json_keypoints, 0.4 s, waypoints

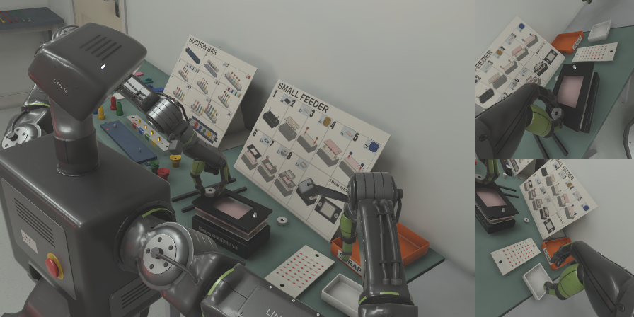R 382 -327 963, 1 1 -100, 90 43 1, 40, tips 15 19 124, 23 74 125, 6 74 125, -10 40 66, -21 40 59. L 383 51 911, 0 0 -100, -79 62 0, 20, tips 16 -30 124, 24 -65 125, 6 -65 126, -10 -43 56, -22 -42 51. Base. Camera -315 -624 1563, 66 56 -50, 67 -74 5
{"right": {"points": [381.0, -327.7, 1082.9, 354.5, -340.0, 962.6, 408.8, -314.1, 963.1], "thumb": [15.0, 19.1, 124.5], "index": [23.2, 74.2, 125.3], "middle": [6.0, 74.4, 124.9], "ring": [-9.6, 40.4, 65.6], "little": [-21.0, 39.6, 59.1]}, "left": {"points": [382.8, 50.9, 1030.6, 367.0, 63.6, 910.7, 398.2, 39.0, 910.6], "thumb": [15.7, -30.1, 123.7], "index": [23.5, -64.6, 124.9], "middle": [6.4, -65.3, 125.9], "ring": [-9.8, -42.7, 55.7], "little": [-22.0, -41.5, 51.0]}, "base": [0.0, 0.0, 0.000]}

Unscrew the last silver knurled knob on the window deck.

{"right": {"points": [380.7, -328.1, 1083.1, 354.3, -340.3, 962.9, 408.5, -314.5, 963.3], "thumb": [14.9, 19.2, 124.5], "index": [23.3, 74.9, 125.2], "middle": [6.0, 74.3, 124.8], "ring": [-9.6, 40.4, 64.9], "little": [-21.6, 39.5, 58.5]}, "left": {"points": [384.5, 51.4, 1031.2, 372.5, 50.9, 911.2, 396.8, 52.9, 911.2], "thumb": [16.4, -49.4, 117.3], "index": [22.1, -54.9, 121.9], "middle": [5.7, -51.6, 120.1], "ring": [-9.9, -42.7, 55.6], "little": [-21.7, -41.5, 51.0]}, "base": [0.1, 0.2, 0.000]}
